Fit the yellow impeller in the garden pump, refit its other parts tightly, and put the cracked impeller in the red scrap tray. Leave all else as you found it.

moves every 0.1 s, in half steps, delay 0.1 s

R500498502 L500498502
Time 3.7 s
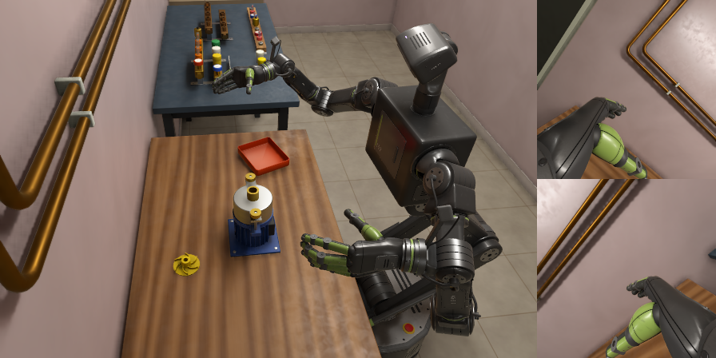C541 R473669550466511407406500535096t515488623i521606624m504606625r487607622l472604602e559719614 L533647385433513573575507566096t515512623i521394624m504394625r487393622l472396602e610714381

R500494502 L500494502
R502484500e500486500 L502484500e500486500
R502470500e502470500 L502470500e500472502
R500456502e500458500 L502456502e500458500
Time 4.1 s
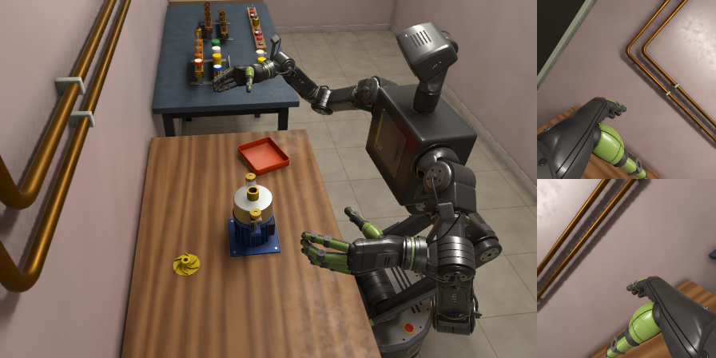C541 R473666550466511407406500535096t515488623i521606624m504606625r487607622l472604602e559718614 L533645385433513573574507566096t515512623i521394624m504394625r487393622l472396602e610713381

R500448502e496452500 L500448502e500450496
R500446500e494452502 L500446502e500448496
R502454500e498456500 L502452500e500454498
R502460502e502460500 L502458500e500460500
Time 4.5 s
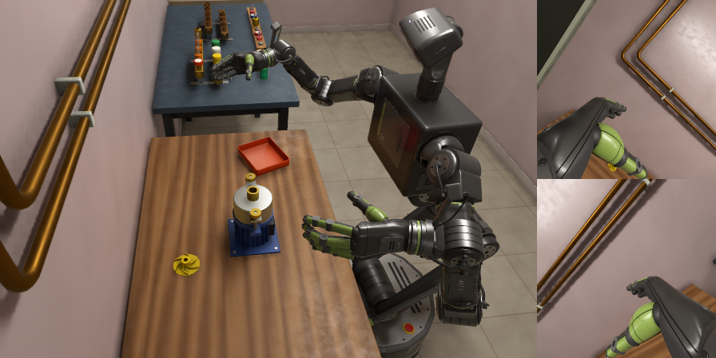C541 R473655550465511407406500535096t515488623i521606624m504606625r487607622l472604602e558708614 L533634385433513574575507566096t515512623i521394624m504394625r487393622l472396602e610703380

R502460502e502462500 L502460500e500462502
R502458500e500458500 L502458502e500460500
R500456500e500458500 L502456502e500458500
R502456502e500458500 L502456502e500458500
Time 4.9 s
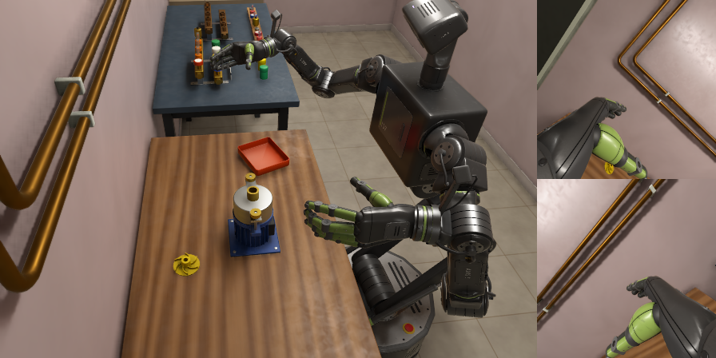C541 R473647550466511407406500535096t515488623i521606624m504606625r487607622l472604602e558699614 L533625385433513573575507566096t515512623i521394624m504394625r487393622l472396602e610694380

R502458502e500460500 L502458502e500460500
R502464500e502464500 L502462502e500464502
R502472500e508470498 L502472500e500472506
L502486500
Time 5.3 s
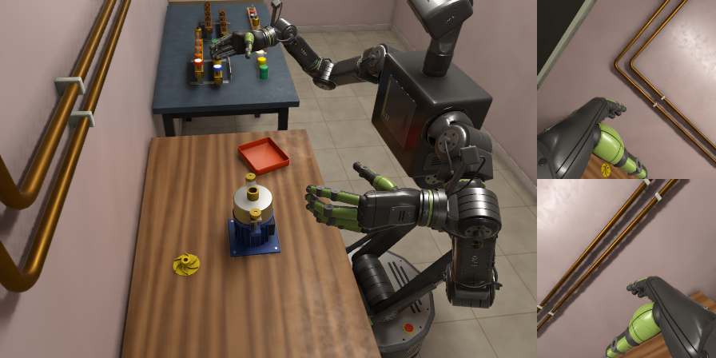C541 R473638550466511407406500535096t515488623i521606624m504606625r487607622l472604602e558690614 L533617385433513573575507566096t515512623i521394624m504394625r487393622l472396602e610685380

R502496502
hold
hold
hold
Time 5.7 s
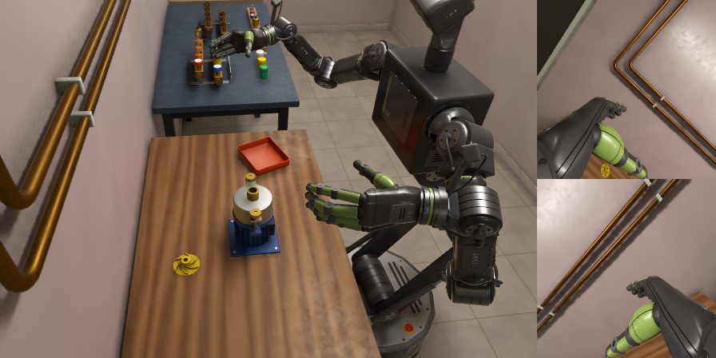C541 R473638550466511407406500535096t515488623i521606624m504606625r487607622l472604602e559688614 L533616385433513573575507566096t515512623i521394624m504394625r487393622l472396602e610683381

hold
B501506499
B503516497
B506528494
B509539492
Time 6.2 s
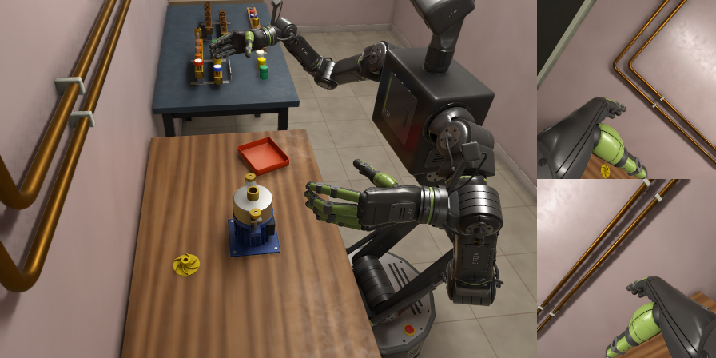C541 R473638550465510407406500535096t515488623i521606624m504606625r487607622l472604602e560688611 L533616384434513574575507566096t515512623i521394624m504394625r487393622l472396602e609683378

B511548490
B512554489
B512556489
B512556489
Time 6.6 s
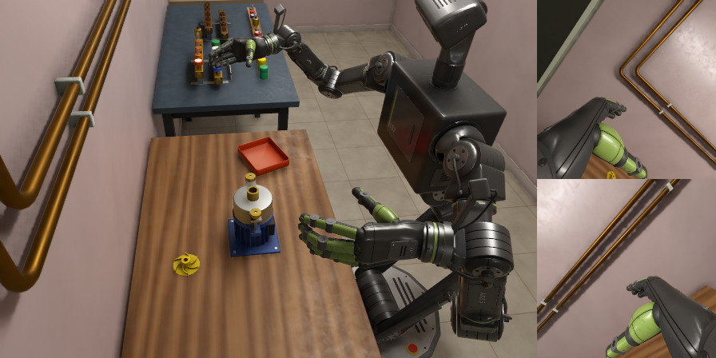C541 R475637531463511408407500538096t515488623i521606624m504606625r487607622l472604602e562688592 L529616364436513576577507564096t515512623i521394624m504394625r487393622l472396602e605683358

B512553489
B510547490
B508540492
B506529494
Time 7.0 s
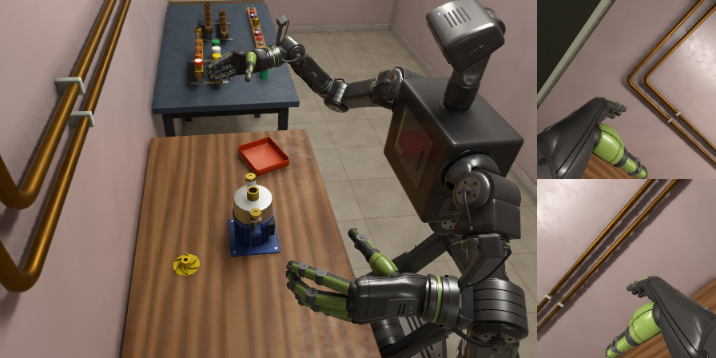C541 R475637512459511409409500541096t515488623i521606624m504606625r487607622l472604602e565688570 L524617342438513578579507561096t515512623i521394624m504394625r487393622l472396602e600683334

B504517496
hold
hold
hold
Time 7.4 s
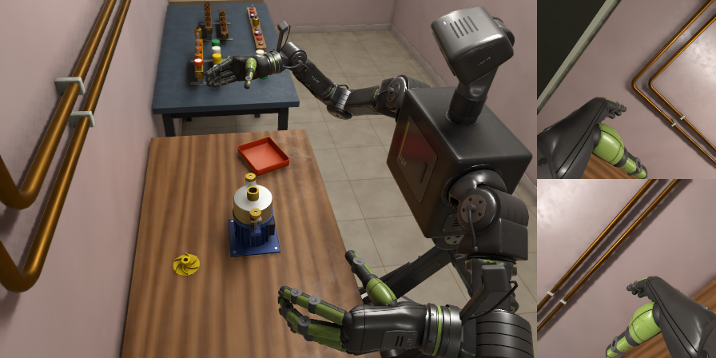C541 R475637505458511410409500542096t515488623i521606624m504606625r487607622l472604602e566688562 L522617335439513579580507560096t515512623i521394624m504394625r487393622l472396602e598683326

hold
hold
hold
hold
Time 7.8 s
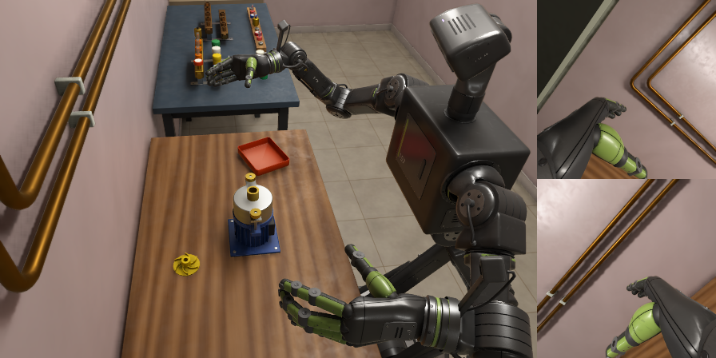C541 R475638506458511410409500542096t515488623i521606624m504606625r487607622l472604602e566688562 L522616336439513578579507560096t515512623i521394624m504394625r487393622l472396602e598683326

hold
hold
hold
Lr500504501
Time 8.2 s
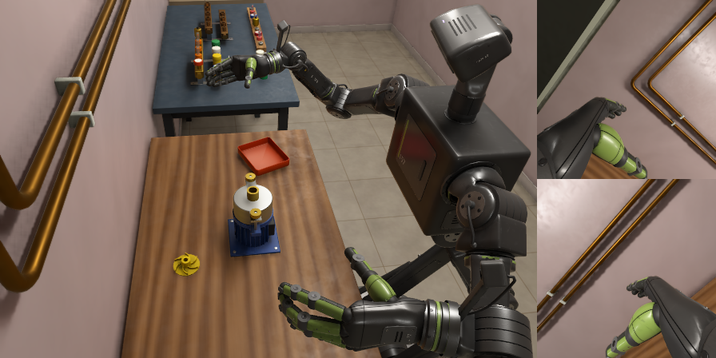C541 R475638506458511410409500542096t515488623i521606624m504606625r487607622l472604602e566688562 L522616336439513578579507560096t515512623i521394624m504394625r487393622l472396602e598683326

Li501500500m501500500r500524499l501512505
Li502500500m502500500r501558481l505543504
Li502500500r502559455l507563480
Lr503537450l505550456
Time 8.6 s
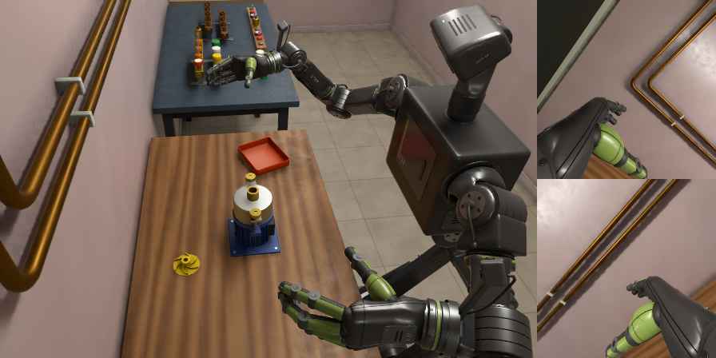C541 R475638506458511410409500542096t515488623i521606624m504606625r487607622l472604602e566688562 L522616336439513578579507560096t515512623i522395624m505394625r487423619l474413608e598683326

Ll503522458
Lr501501489
Ll500498493
Lr500500498l500499496
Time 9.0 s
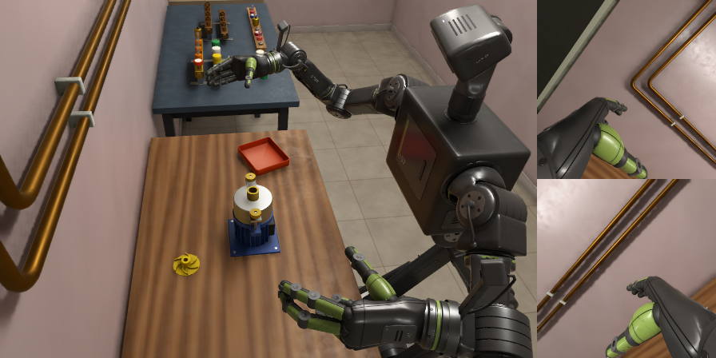C541 R475638506458511410409500542096t515488623i521606624m504606625r487607622l472604602e566688562 L522616336439513578579507560096t515512623i523394624m506394625r490460570l479462564e598683326

Rr500497501 Lr500500496l500499497
Ri501500500m501500500r500476499l501488505
Ri502500500m502500500r501442481l504457504
Ri502500500r502440455l507437480
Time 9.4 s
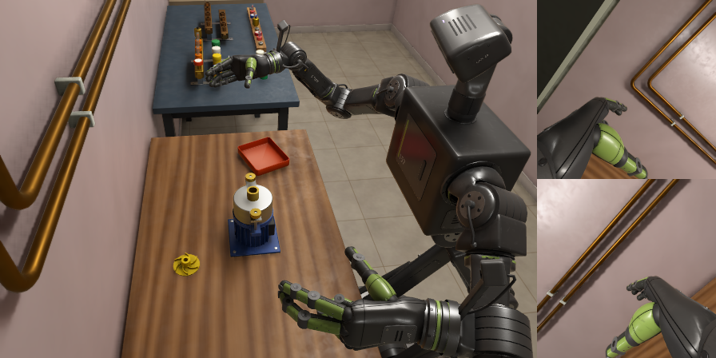C541 R475638506458511410409500542096t515488623i522605624m504606625r487590622l473597606e566688562 L522616336439513578579507560096t515512623i523394624m506394625r490460567l479461560e598683326

Rr503463450l506450456
Rr501489468l502478458
Rr501499489l500498477
Rl500501492
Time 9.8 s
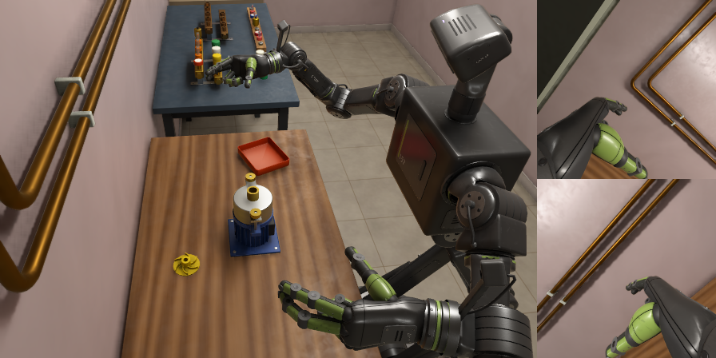C541 R475638506458511410409500542096t515488623i523606624m506606625r490539571l478537565e566688562 L522616336439513578579507560096t515512623i523394624m506394625r490460566l479461560e598683326

R504500500502500500500t500508501i500489501m500492500r500501495l501501496 L500502506498502500500t500492501i500511501m500508500
R506508496508496499500t500512501i500485501m500488500 L496512524492506501500t500488501i500515501m500512500
R507516493516492499500t500513501i501487500m500488500 L492524545484510499500t500487501i501513500m500512500
R509524491522490498500t500512500i501489500m500488500 L487532561476516498500t500488500i501511500m500512500
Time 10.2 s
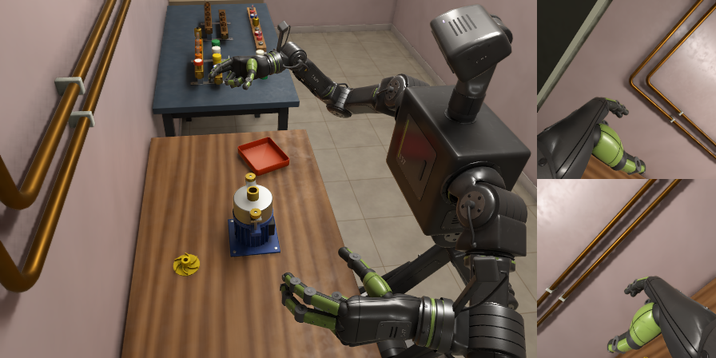C541 R476639505460515409408499540083t515497624i523593625m506597625r490540566l479539560e566687563 L521619339442516580581509557083t515503624i523407625m506403625r490460566l479461560e598684326

R511530487526490500500t500513500i500495500m500488500 L484538574472518498500t500487500i500505500m500512500
R513532485530488500500t500506500i500495500m500489500 L482542580470520500500t500494500i500505500m500511500
R513532483530488498500t500505500i500495500m500495500 L481544582470520500500t500495500i500505500m500505500
R513532483530488498500i500498500m500499500 L481544582470520498500t500494500i500504500m500502500
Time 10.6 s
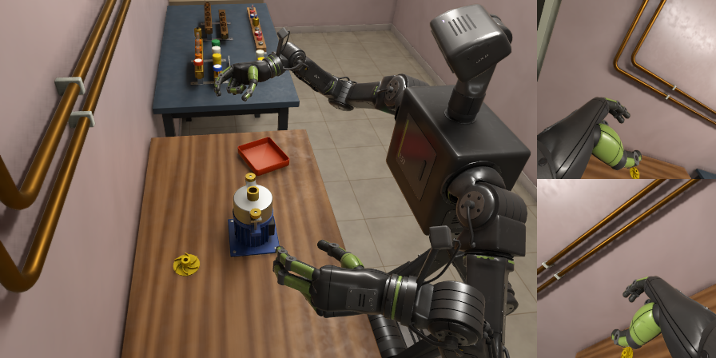C541 R478647502468534412405492531060t515509624i524585625m506583625r490540566l479539560e568683566 L517629355453534581588519543060t515491624i524415625m506417625r490460566l479461560e597686328

R515532483532488499500t501516499i499493500m500494499r500500498l500501498 L481546582468520499500t500499500i500501500m500501500
R515532483532488499500t500502500i500498500m500498500r501500500l500501500 L483546582468520499500t500492500i500505500m500505499r500500499l500500499
R513534483530486498500m501500500r500500501 L483544582470520498500t500501500i500501500m500501500r500499500l501500500
R513532483530486498500i500502500r500500501l500500501 L483544582470520498500t500501500
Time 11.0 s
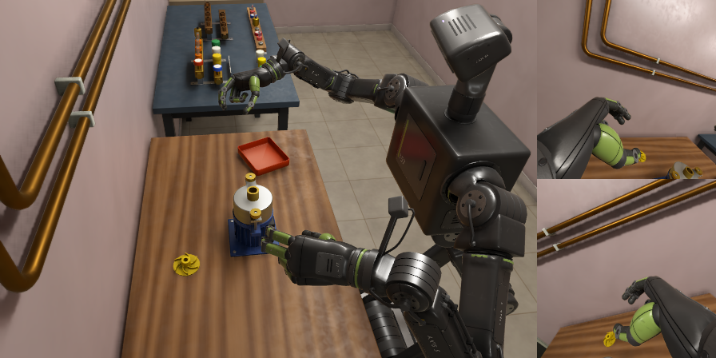C541 R481655498476554419403487520048t516517624i523580625m506580625r490540565l479540559e567678569 L513640373466554577594526523050t515485624i524420625m506420625r490460566l479461559e594684328

R513534481532488497500 L481546584468522499500
R514534481532488499500i500501500 L481546584468522501500e447494516
R514534481530488500500 L483544584470520500500e440498525
R514532481530488498500 L483544584470520498500
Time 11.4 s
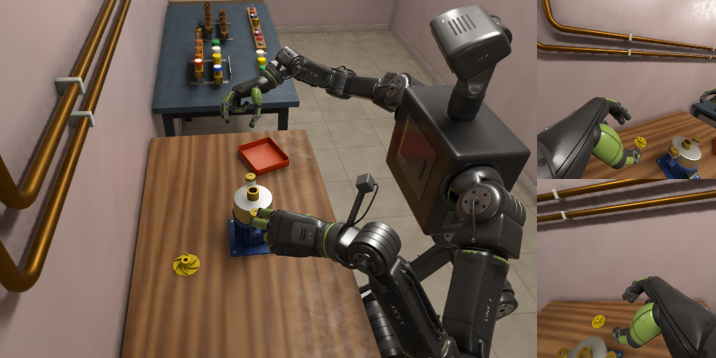C541 R484664495484572433401486508054t515513624i523581625m507581625r490540566l478540559e564674569 L509651391478572566596528501053t515488624i524419625m506419625r490459566l479461560e585682329

R514532481530486498500 L483546584470520498500
R512534479532486499500 L481546584470520500500
R512534479532488499500 L483546586470520500500
R514534479530488498500 L483546586468520499500
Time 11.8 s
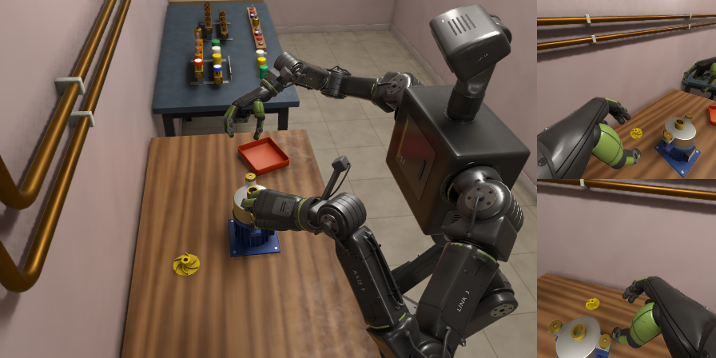C541 R486672491491586450401487494054t515513624i524581625m507581625r490540566l478540559e559673567 L504662409488586550595525480054t515488624i524419625m506419625r490459566l479461560e571681336

R514534479530488498500 L483548584468520499500
R512534479530488500500 L483548584470520500500
R512536479530488500500 L483548586470520500500
R512536477532488497500 L485546584470520500500
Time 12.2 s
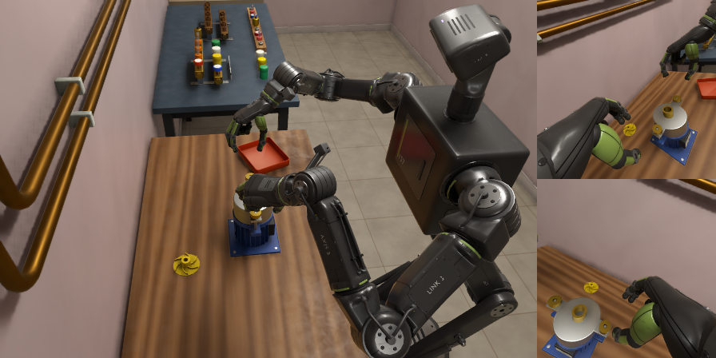C541 R489681487496595471402491483054t515513624i524581625m507582625r490540566l478540559e553673563 L500674427496595530591516461054t515488624i524419625m506419625r490459566l479461560e556679349

R510534477530488498500 L484548580470518500500
R506532479526488500500 L487550567472518500500
R507528483524490500500 L492550555476516500500
R505522486520492498500 L497544534480512500500
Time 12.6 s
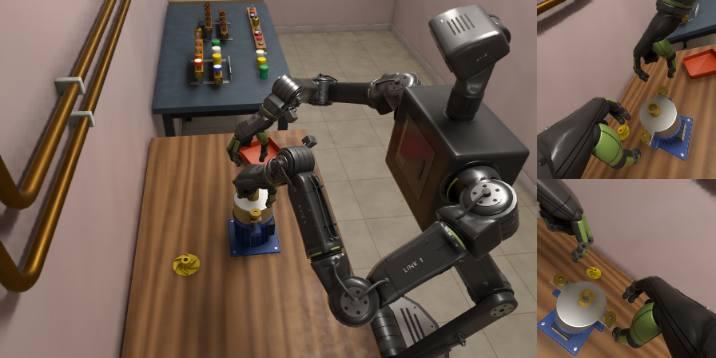C541 R490689484499600491404497473054t515513624i524581625m507582625r490540566l478540559e547674557 L496685442499600508584505446054t515488624i524419625m506419625r490459566l479461560e546676364

R505514488514494499500 L500534520486508501500
L500516506494504500500
L502504500500502500500
hold
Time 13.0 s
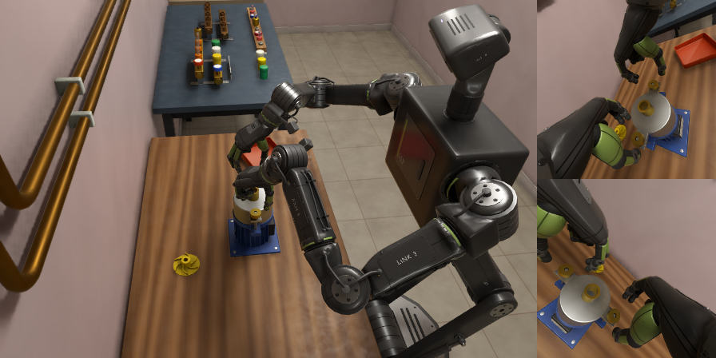C541 R491692482500600500405500469054t515513624i524581625m507582625r490540566l478540559e543675554 L496692446500600499581499441054t515488624i524419625m506419625r490459566l479461560e543676369

hold
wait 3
L504496498
R504496496 L506494498
hold
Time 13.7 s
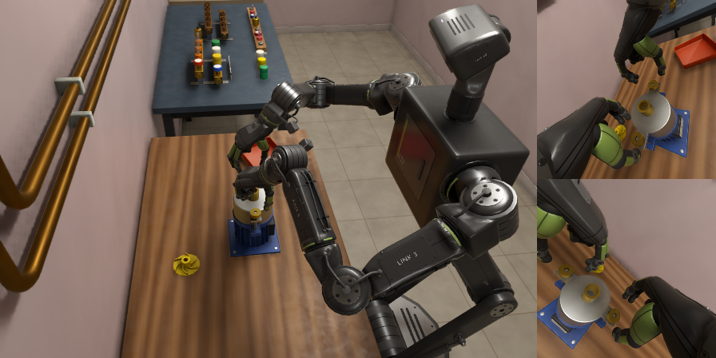C541 R491692483500600500405500469054t515513624i524581625m507582625r490540566l478540559e543675554 L496692446500600500581500441054t515488624i524419625m506419625r490459566l479461560e543677369

hold
L502498498
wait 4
R502522500t500505500i500495500m500495500e508516499 L502520494t500495500i500505500m500505500
R502544500 L499542492
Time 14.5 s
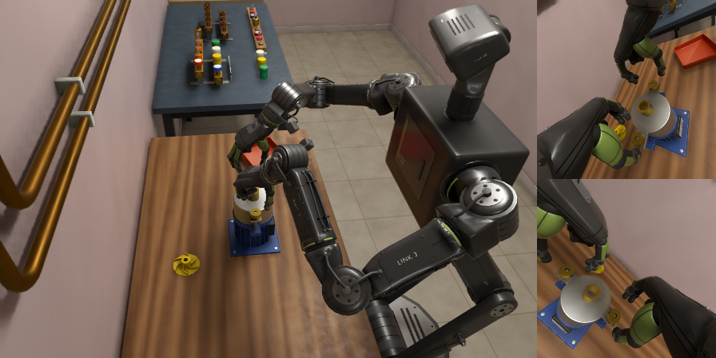C541 R491692482500600500405500469054t515513624i524581625m507582625r490540566l478540559e543675553 L496691446500600500581500441054t515488624i524419625m506419625r490459566l479461560e543676369

R502546498t500505500i500495500m500495500 L500546494t500495500i500505500m501505500
R502534498t500504500i500495500m500495500 L500534496t500496500i500505500m501505500
R502518500t500504500i500495500m500495500 L502520496t500496500i500505500m500505500
Rt500504500i500495500m500495500 Lt500496500i500505500m500505500
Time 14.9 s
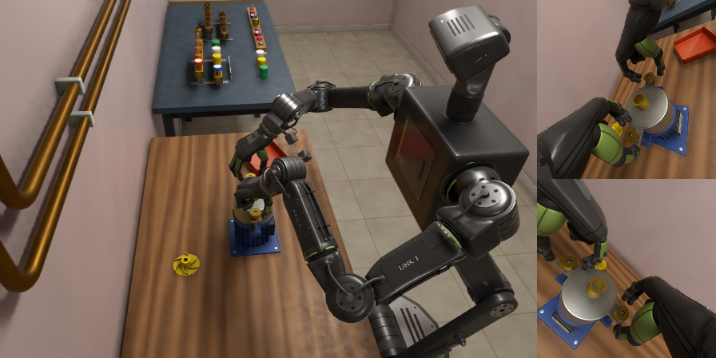C541 R491701482500600500405500469042t515518624i524575625m507575625r490540566l478540559e546679554 L495700445500600500581500441042t515482624i524425625m507425625r490459566l479461560e546681368

Rt500504500i500495500m500495500 Lt500496500i500505500m500505500
Rt500504500i500495500m500495500 Lt500496500i500505500m500505500
Rt500504500i500495500m500495500 Lt500495500i500505500m500505500
R502498498t500504500i500495500m500495500 Lt500495500i500505500m500505500
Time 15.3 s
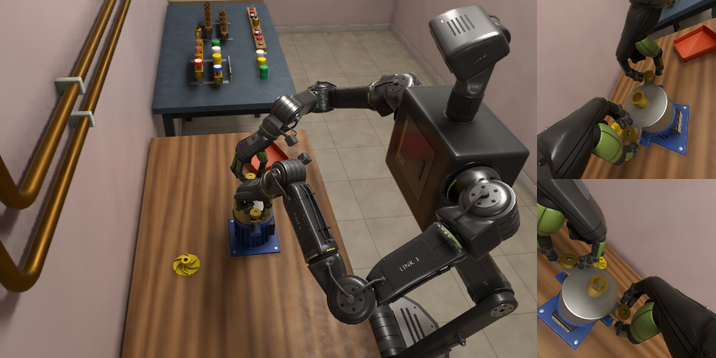C541 R491702482500600500405500469031t515523624i524569625m507569625r490540566l478540559e547679555 L495701445500600500581500441031t515478625i524432625m506432625r490459566l479461560e546682367

Rt500505500i500499500m500495500 Lt500495500i500505500m500505500
Rt500505500m500495500 Lt499500500i500501500m500505500
Rt500505499i500496499m499498499 Lt500493499i499504499m500503499r500500499
R504498498500496500500t501516495i499490497m499493496r500500497l501500498 L504498500500496500500t501481494i498509497m499508496r500500497l500500498
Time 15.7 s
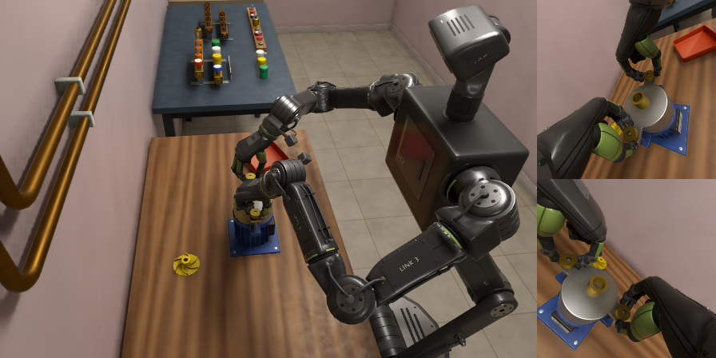C541 R491702482500600500405500469024t515526625i524567626m507565626r490540566l478540559e547679555 L495701445500600500581500441024t515475625i524435626m506436626r490459566l479461560e546682368

R502498498500480500500t502522493i498487496m499489495 L504498500500480500500t503472490i498514495m499512494
R502498500500464500500r500500497l501500497 L502498498500464500500r500500497l500500497
R502496500500456500500t502522493i498488497r500500497 L502496498500456500500t504472490i498514495m500513494r499500497
R502496498500454502500r500500497l500500498 L502496500500454500500t504470489i497516495m500515494l501500497
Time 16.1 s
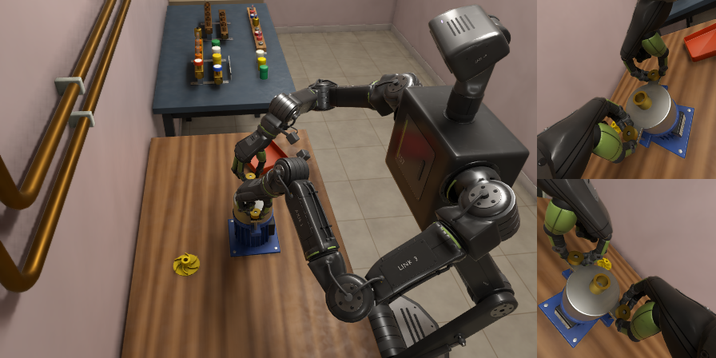C541 R491702482500600500410500456021t516528624i524565625m506564625r490540563l479540557e548678557 L496701445500600500588500453021t515472624i524436625m506437625r491460563l479461557e546682369

R502496498500454502500t501525491i498486496m500488495r500500497l500500498 L502496500500454502500t504469488r500500497
R504496498500456500500t501527490i498485495m500487495r500500497l500500498 L502496500500456502500l500500498e488490525
R504496498500472500500l500501498 L502498500500472500500m499515493r500499497l500500498
Rt501527490r500501497l500501498
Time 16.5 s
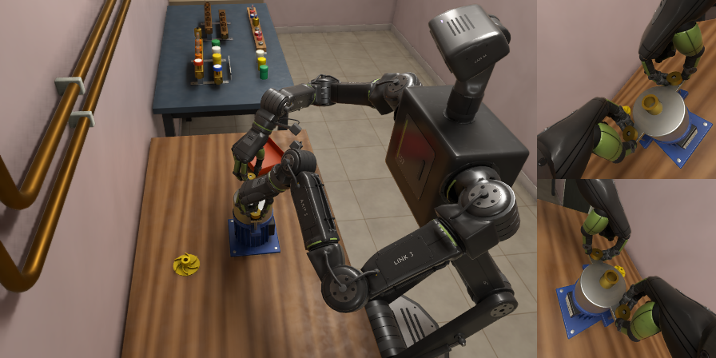C541 R491702482500600500430500429021t516528624i524564625m506564625r490540560l479540555e549675559 L496701445500600500599500486021t514472624i524437625m507437625r490460560l479461555e544683375

Rt502528489i498484495m500486494l500501498 Lr500499497l500499498
Rt502529489l500501498
R502498498t501522492i498488496m499489495 Lt504476492i498512496m499511495
R500498496t500508498i499496499m499496499l500500501 L496498498t501491498i499504499m500504499r500500501l500501501
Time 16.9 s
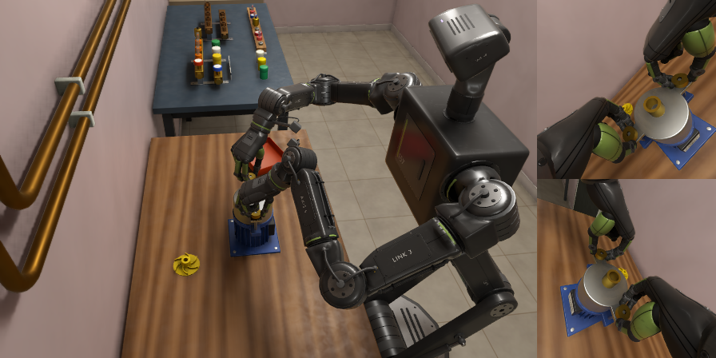C541 R491702482500600500433500426020t515528624i525564625m507564625r490541557l478541552e549675559 L495701445500600500600500490020t514473624i524437625m507437625r490459557l479460552e544682376

R497498492t500499500i499502500m500501500r500500501 L490498499t500501500i500499500m500499500
R495498492t501498500i500504500m500504500 L486498499t500502500i500496500m500496500
R493498491t501497500i500506500m500506500 L484498503500502500500t500502499i500494500m500494500
R493498489t501495499i500508500m500509500r500500503l501498503 L483498515500512500500t502503499i500490500m500490500r500501504l500500503
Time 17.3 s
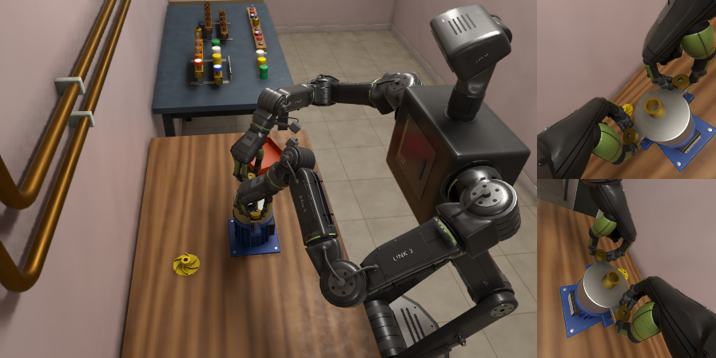C541 R490702482500600500433500426026t515524625i524565625m506565625r490541558l478541553e548675558 L494701445500600500599500490028t513479625i523436625m506436625r490459558l478461553e544682376

R491498491500502500500t500496499r500500504l501499504 L484498527500522502500
R482498499500512500500l500500503 L480498526500526502500t504495499l501501503
R470498506500520500500t500503500l500500503 L473498516500528502500t503490499r500500502l501501502
R467496495500516502500r500500502 L470498500500528502500t501489499r500500502l501500502
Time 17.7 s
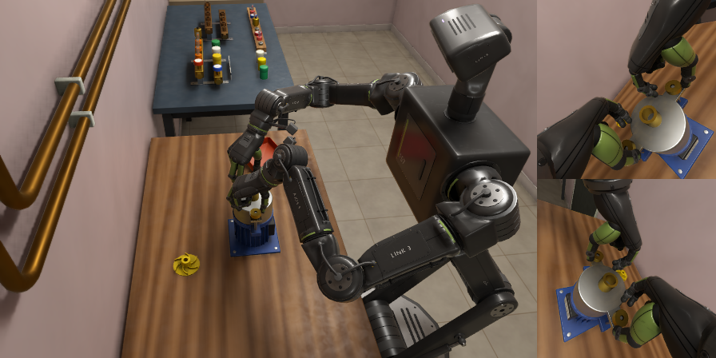C541 R488702481500600500430500428044t516514624i524573625m506573625r491541562l479540556e547676556 L491701450500600500597500477047t516489624i523427625m506427625r491460562l478461556e542680378

R472496478t499508500 L472498482500526500500t498489499l500500502
R487496465t501510499r499500502l500500501 L485498467500518500500t495492500r500500502
R505498459500500500500t504511499r499500502l500500501 L501498458t493497500r500500502l500500501
R525496466t507508500 L521498464t493502501l500499501
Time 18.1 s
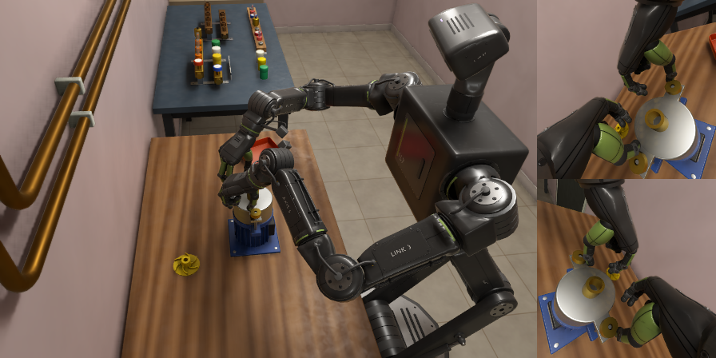C541 R481702479500600500425500433042t510516624i524573625m506574625r490541564l478540558e543677552 L485701449500600499592500460033t520474623i523426625m506426625r491460564l479462558e542678376

R540496479r500500502 L534498477t495506501
R542500503t507498501l501499501 L540498499t497508501
R534500523t504495501 L536498519t500509501e500502502
R517500535t502493501 L521500532t503508501
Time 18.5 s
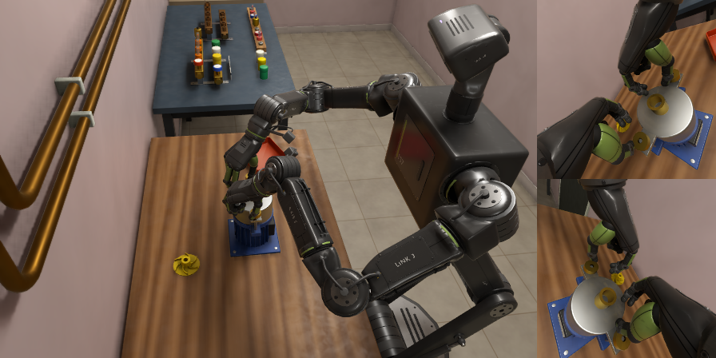C541 R487701474500600500426500433030t517528623i524573625m506574625r490541566l478539559e543677552 L490701444500600500591500460033t510474623i523426625m506426625r491460565l479461559e544680371

R497500538t498491501 L505498540t508505501
R480502532t495491501 L485498535t510499501
R466502521t491493501e496504494 L470498522t510493501
R460500503t490499500 L462500503t505488500
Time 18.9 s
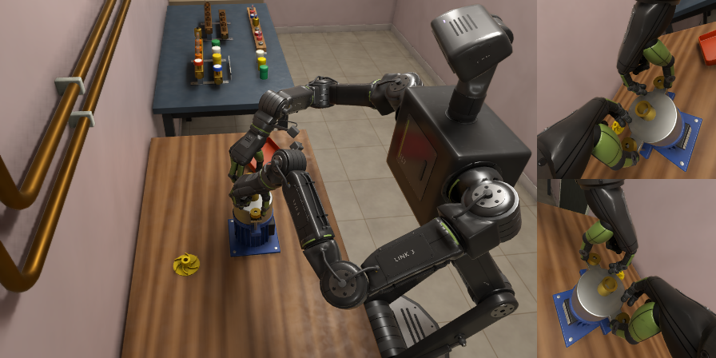C541 R489701480500600500426500433041t524518624i524573625m506574625r490540566l479539560e547676556 L492701450500600499591500459050t513491625i523426625m506426625r491460565l479461559e543679375

R466498481t490506500 L464500481t500487499
R485496465t494509499 L481498465t496489499
R505496457t498510499 L498498454t493493499
R525494466t503510500 L521498462t492500500
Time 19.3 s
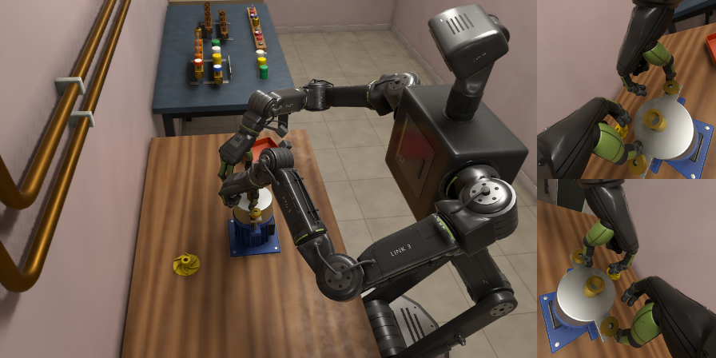C541 R482702479500600500425500433045t509513624i524573625m506574625r490540566l479539560e543677552 L485701450500600499591500459034t523476624i523426625m506426625r491460565l479461559e542678376

R538494477t508507500 L536500475t492506501
R542498499t512501501 L542500497t495510502
R538500519t511494502 L537498517t499513502
R521502534t507489503 L523498534t503511501
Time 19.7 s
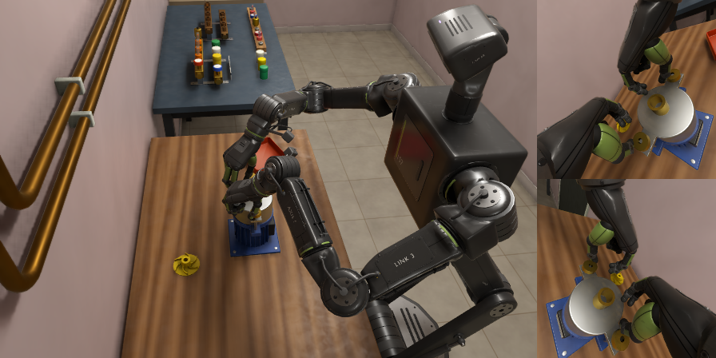C541 R486701474499600500426500433027t512532622i524573625m506574625r490540566l479539560e543677552 L490701444500600500592500460031t510472623i523426625m506426625r491460565l479461559e544680370

R501502542t503486503 L505498542t507507501
R481504536t498485502 L485498537t509501501
R466504523t493489501 L470500522t508495500
R460500501t492495500 L462500501t505490500
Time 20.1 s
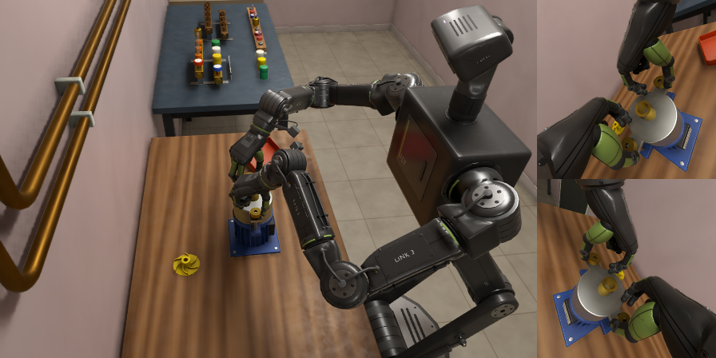C541 R489701480500600500426500433040t525518625i524573625m506574625r490540566l479539560e547676556 L492700450500600499591500459050t513491625i523426625m506426625r491460565l479461559e543680375

R466498481t491503499 L466498481t500488499
R485496465t493507499 L481498463t496489499
R505496457t497511499 L496498454t492491499
R523494464t503512500 L519498460t490499500
